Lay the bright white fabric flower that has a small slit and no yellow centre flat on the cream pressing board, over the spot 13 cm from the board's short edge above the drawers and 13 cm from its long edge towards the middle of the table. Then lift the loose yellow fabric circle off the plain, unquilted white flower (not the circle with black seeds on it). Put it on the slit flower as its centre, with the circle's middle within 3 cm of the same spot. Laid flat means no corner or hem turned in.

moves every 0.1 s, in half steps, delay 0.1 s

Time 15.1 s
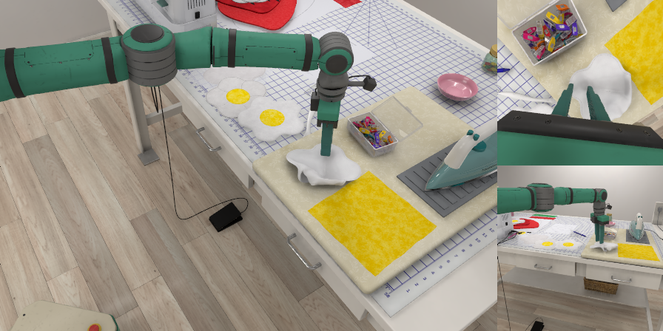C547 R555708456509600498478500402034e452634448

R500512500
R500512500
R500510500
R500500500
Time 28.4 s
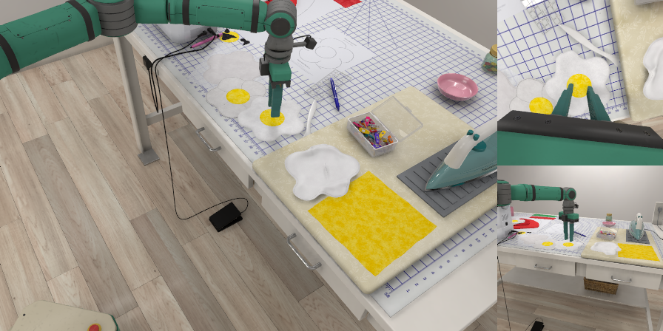C547 R521710493500600500514500401034e424633490

R500510500
hold
hold
hold
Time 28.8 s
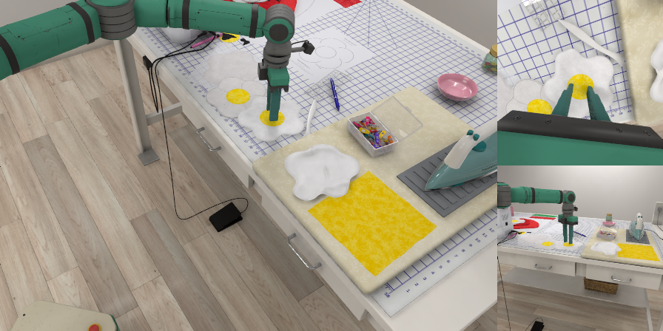C547 R521712493500600500514500401034e424633490

R500502500
R500508500
R498510499
R498510499
R498510499
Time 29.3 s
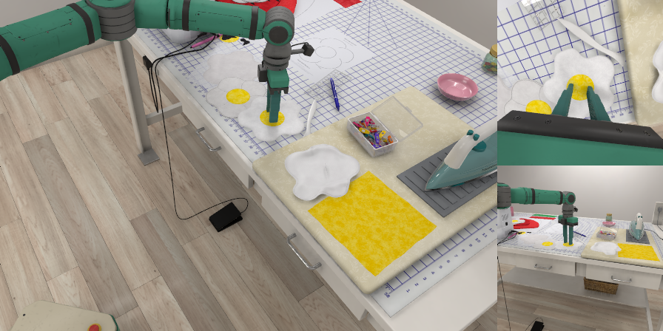C547 R521714493500600500514500401034e424634490

R500512500
R500512500
R500500500
hold
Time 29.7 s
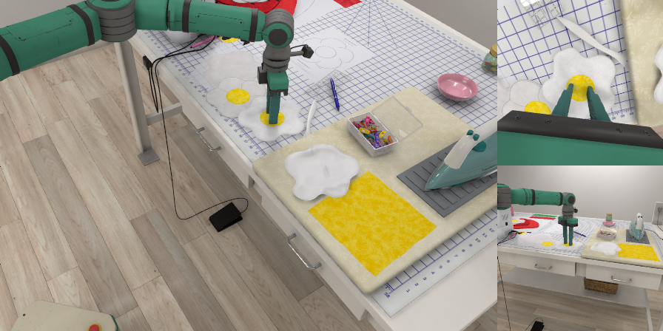C547 R521715493500600500514500401034e424635490

hold
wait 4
R498502499500500500496
hold
R500502500500500500496
